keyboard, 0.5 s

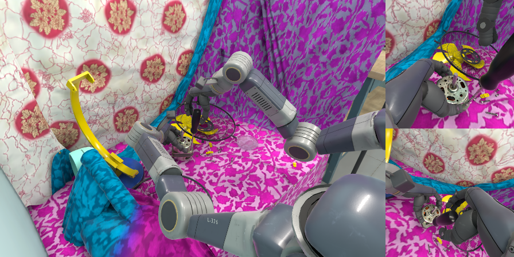R 3 484 734, -14 99 -6, -63 -4 77, 47, tips 15 16 124, 24 77 125, 7 78 125, -10 40 66, -21 39 60. L -52 614 754, 62 76 18, 28 0 -96, 68, tips 15 -6 125, 23 -88 125, 6 -89 126, -11 -43 56, -22 -42 51. Camera 675, -1 59 81, 100 2 0

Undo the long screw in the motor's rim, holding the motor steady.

R> r1 k3 e21 l1 x1 L> x15
